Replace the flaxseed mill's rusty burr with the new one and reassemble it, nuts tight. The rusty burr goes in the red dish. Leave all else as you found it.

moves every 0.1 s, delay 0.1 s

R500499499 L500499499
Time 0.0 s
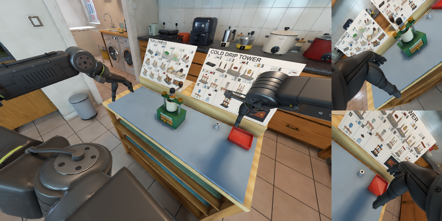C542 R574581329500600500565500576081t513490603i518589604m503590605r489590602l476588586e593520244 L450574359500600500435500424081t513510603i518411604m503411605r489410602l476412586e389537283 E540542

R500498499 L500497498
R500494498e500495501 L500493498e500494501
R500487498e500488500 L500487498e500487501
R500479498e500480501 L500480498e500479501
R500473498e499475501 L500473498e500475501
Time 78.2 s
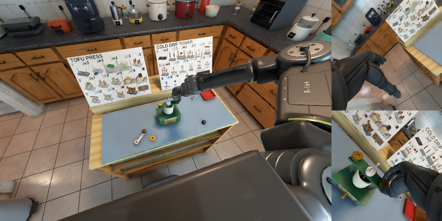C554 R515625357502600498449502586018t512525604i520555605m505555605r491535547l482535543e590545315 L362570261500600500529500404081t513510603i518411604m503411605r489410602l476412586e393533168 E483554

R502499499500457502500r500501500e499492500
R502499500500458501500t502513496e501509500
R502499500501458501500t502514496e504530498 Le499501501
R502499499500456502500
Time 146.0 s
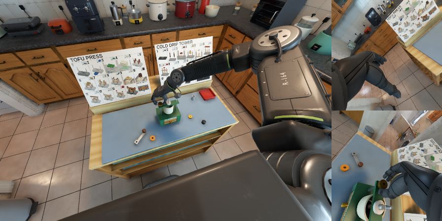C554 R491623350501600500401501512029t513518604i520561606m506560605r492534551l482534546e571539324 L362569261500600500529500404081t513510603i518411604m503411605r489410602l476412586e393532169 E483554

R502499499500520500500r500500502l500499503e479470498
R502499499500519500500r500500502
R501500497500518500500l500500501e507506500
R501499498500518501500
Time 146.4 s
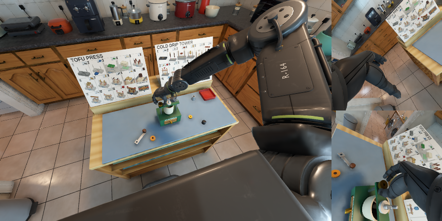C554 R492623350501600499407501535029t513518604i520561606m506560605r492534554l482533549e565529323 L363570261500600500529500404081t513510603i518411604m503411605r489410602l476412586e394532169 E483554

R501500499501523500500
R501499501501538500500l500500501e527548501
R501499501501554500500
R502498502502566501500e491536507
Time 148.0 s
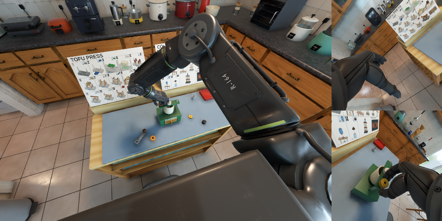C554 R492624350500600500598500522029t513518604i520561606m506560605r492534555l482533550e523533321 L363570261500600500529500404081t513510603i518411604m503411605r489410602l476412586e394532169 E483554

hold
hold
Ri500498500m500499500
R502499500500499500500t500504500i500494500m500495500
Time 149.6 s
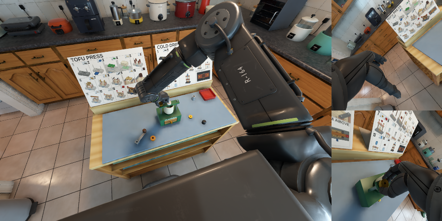C554 R492624350501600499553500585019t513523604i520554605m505553605r492534552l483533547e533529323 L363570261500600500529500404081t513510603i518411604m503411605r489410602l476412586e394532169 E483554

R500499498500430501500r499500498e582529508
R501499498500430501500r500500498l500500498e587537501
R501499499500430501500r500501498e581539494
R502499499500431501500e566531489
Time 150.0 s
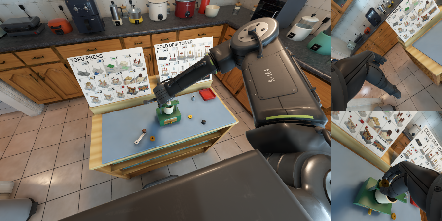C554 R492624350501600499475501597018t512524604i520554606m505554605r492533549l482533545e557536326 L363570261500600500529500404081t513510603i518411604m503411605r489410602l476412586e393532168 E483554

R502499499500436501500e547518489
R502500499500441502500e522500493
R501499499499448502500t503512496i498491497m500493497r500501499l500501499e501486498
R501499500500455502500e499495500
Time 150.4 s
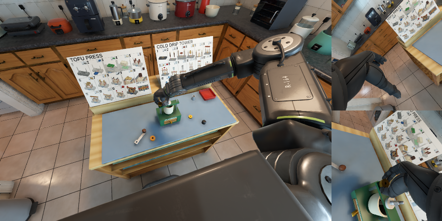C554 R492624349502600499416502555018t511524604i520555606m505555605r492534548l482533544e574543323 L363569261500600500529500404081t513510603i518411604m503411605r489410602l476412586e394532168 E483554

R500499501500460502500e505519500
R501499500500462502500
R502499499499456501500
R502499499500445501500i499492498m500495499r499501499l500501500
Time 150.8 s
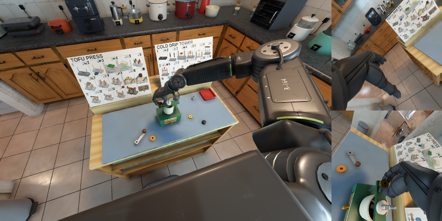C554 R492624350502600500401502511018t513523604i519554605m505553604r492535547l482534543e575546323 L363570261500600500529500404081t513510603i518411604m503411605r489410602l476412586e394532168 E483554

R501499499499436501500
R501498499499431502500
R501497499499435502500e448514512
R501497498499442501500e447499510
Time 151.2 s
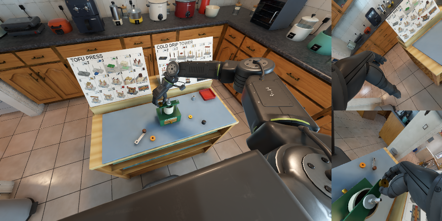C554 R492624350501600500418501443018t513523604i519555606m505554605r491536547l482535543e569559325 L363570261500600500529500404081t513510603i518411604m503411605r489410602l476412586e394532168 E483554

R500497498500449500500e444482509
R501497499501461499500e450471506
R501497500501477499500
R502497500501490499500t500514497
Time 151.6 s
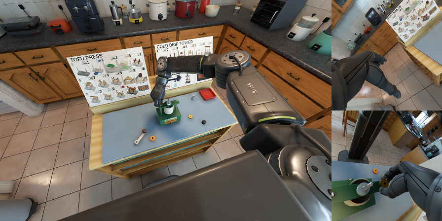C554 R492623349500600499461499408018t514522604i519554606m505553605r491536547l482535543e552556327 L363570261500600500529500404081t513510603i518411604m503411605r489410602l476412586e394532168 E483554

hold
Rt499509498i500495498m500498499
hold
R501498500t501509498
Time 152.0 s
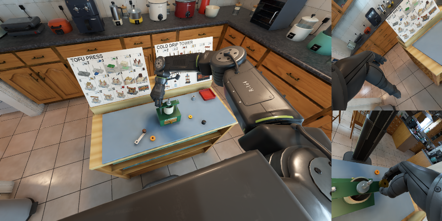C554 R492623350500600499465499406019t512522604i520554605m505554605r491536547l482535543e548553328 L363570261500600500529500404081t513510603i518411604m503411605r489410602l476412586e394532168 E483554

R501490500m500496498e500491501
R503480499e501480499
R509468497501502500500
R519462495500505500500
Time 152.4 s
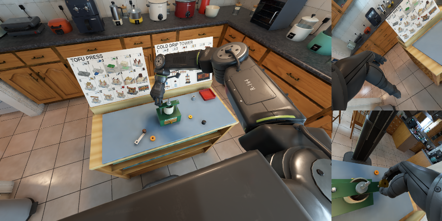C554 R492619350500600500465500406019t513522604i520554605m506554605r491536547l482535543e549550328 L363570261500600500529500404081t513510603i518411604m503411605r489410602l476412586e394532168 E483554

R537469491500515500500e552472492
R555483486499526500500t501511497i499494498e575482485
R569495483499534500500t501513496i499493498e592494475
R575501481499537501500t502514496m499495498e598507464
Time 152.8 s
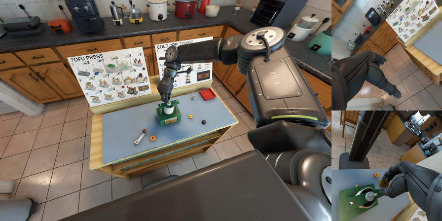C554 R505611347501600500448501414019t513522604i520554605m506554605r491536547l482535543e563540326 L363570261500600500529500404081t513510603i518411604m503411605r489410602l476412586e394532168 E483554

R576506480500539500500e595514453
R575511480500541500500i498492498e589520443
R569521481500544500500
R562532483499546500500
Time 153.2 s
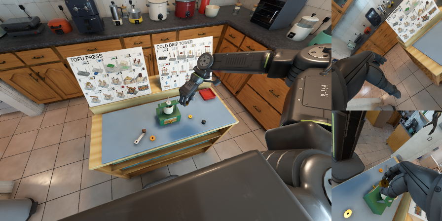C554 R529613341500600501416501446018t513523604i520554605m505554605r491536547l482535543e595543312 L362569261500600500529500404081t513510603i518411604m503411605r489410602l476412586e393532169 E483554

R550547486499545500500
R538560489499544500500
R525569493500541500500e514521477
R514573496501538500500e503522493
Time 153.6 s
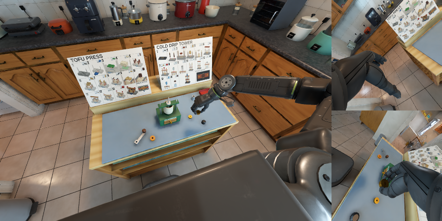C554 R545629337500600499400500496018t513523604i520554605m505554605r491536547l482535543e612551294 L362570261500600500529500404081t513510603i518411604m503411605r489410602l476412586e393532169 E483554

R506571498501534500500e495522505
R502565499501528500500e489522513
R500555498501519500500e486522516
R500546498e487522513
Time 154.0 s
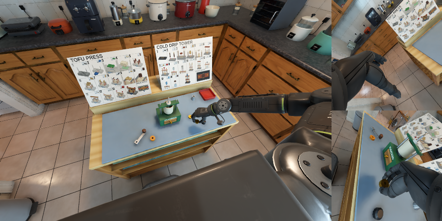C554 R548652336500600499406501534018t513523604i520554605m505553605r491536547l482535543e612558294 L362570261500600500529500404081t513510603i518411604m503411605r489410602l476412586e393532169 E483554

R500534499
R500523499
R500512500
R500505499
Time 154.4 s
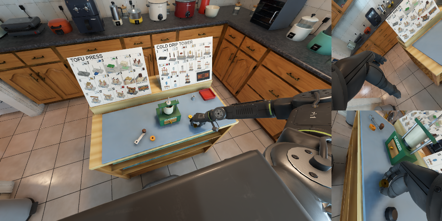C554 R547664336500600499408501538018t513523604i520554605m505553605r491536547l482535543e608565297 L362570261500600500529500404081t513510603i518411604m503411605r489410602l476412586e393532169 E483554

Rt500508498i499494498m501497499
hold
hold
Rt500505499i500497499m500499499
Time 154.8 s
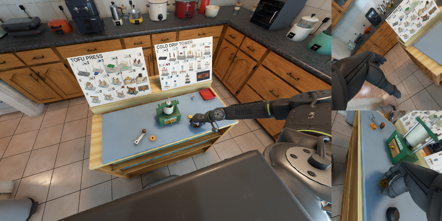C554 R547664336500600500408500538019t513522604i520554605m506554605r491536547l482535543e608566297 L362570261500600500529500404081t513510603i518411604m503411605r489410602l476412586e393532169 E483554

Rt500501500i500501500m499500500
Rt500499500m499501500
Rt500499500i500502500m500501500
Rt500498500i500502500m500502500
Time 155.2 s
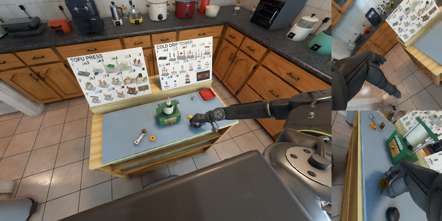C554 R547664336500600500408501538022t512521604i520556605m505555605r491536547l482535543e608566297 L362570261500600500529500404081t513510603i518411604m503411605r489410602l476412586e393532169 E483554

Rt501498500i500503500m500503500
Rt500492500i500509500m500509500r500499503l500499502
Rt500493500m500509500l501498503
Rr500499506l501498505
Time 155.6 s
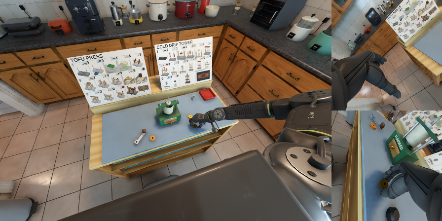C554 R547664336500600500408500538032t513517604i520562605m505561605r491535548l481534544e608566297 L362570261500600500529500404081t513510603i518411604m503411605r489410602l476412586e393532169 E483554

Rr500499504l500500503
Rr500500503l500500503
Rr500500502
R500491499
R500477499r500500502l501500501
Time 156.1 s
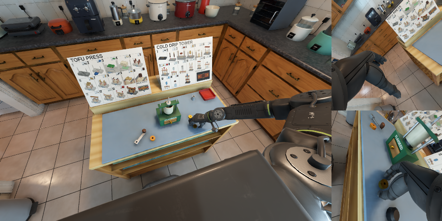C554 R547664336500600500408501538040t513513604i520565605m505565605r491534553l482533549e608566297 L362570261500600500529500404081t513510603i518411604m503411605r489410602l476412586e393532169 E483554

R500457500500504500500
R500440499500511500500
R500428499500517500500r500499501l500500501
R500422499500521500500
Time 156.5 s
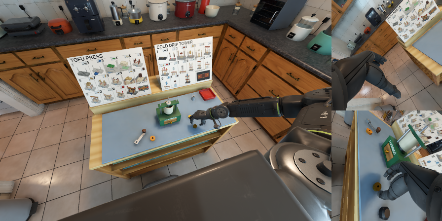C554 R547653336501600500409501542040t513513604i520565605m505565605r491534555l482533549e612559293 L362570261500600500529500404081t513510603i518411604m503411605r489410602l476412586e393532169 E483554

R496420501500522500500
R491420504500523500500
R479426508500525500500
R464436514500527500500
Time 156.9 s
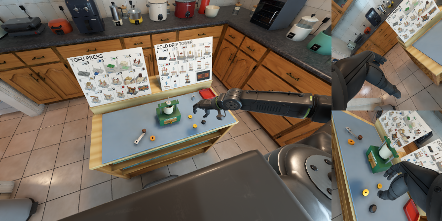C554 R546627337501600500422501563040t513513604i520565605m505565605r491534556l482533550e619554281 L362570261500600500529500404081t513510603i518411604m503411605r489410602l476412586e393532169 E483554

R448452521500527500500
R436470526500526500500
R429486529501524501500
R426497529501522501500
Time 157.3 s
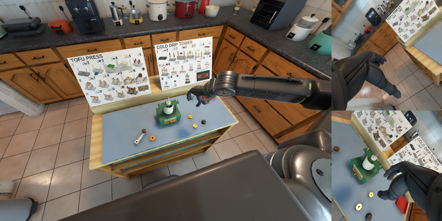C554 R532609343501600499444501583040t513513604i520565605m505565605r491533556l482533550e612552294 L362570261500600500529500404081t513510603i518411604m503411605r489410602l476412586e393532169 E483554

R432503526501519501500e431497562
R443505520501515500500e438498548
R461504513501511500500e455498530
R479502506
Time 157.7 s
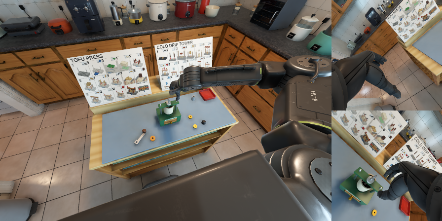C554 R509610352501600499465501594040t513513604i520565605m505565605r491533556l482533550e591551315 L363570261500600500529500404081t513510603i518411604m503411605r489410602l476412586e394532169 E483554

hold
hold
hold
hold
